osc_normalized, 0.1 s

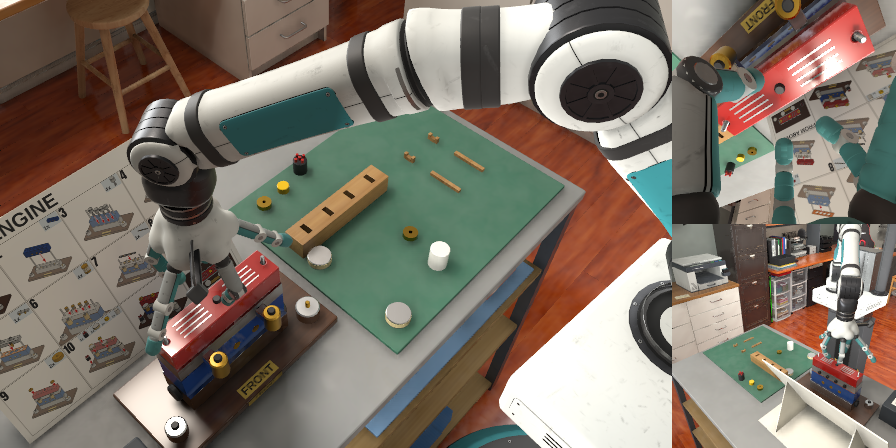R 519 393 225, 0 -2 -100, 99 11 0, 61, tips 0 -39 146, 112 -36 129, 23 31 146, -23 31 146, -109 -36 132. Base. Camera 43 588 951, 47 -41 -78, -65 -76 1

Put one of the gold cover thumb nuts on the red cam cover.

[0.000, 0.000, 0.000, 0.000, 0.000, 0.000, -0.47, 0.000, -0.110, 0.001, -0.061, 0.018, 0.037, 0.071, 0.096, 0.001, -0.071, 0.096, 0.001, 0.057, 0.021, 0.039, 0.000, 0.000, 0.000]
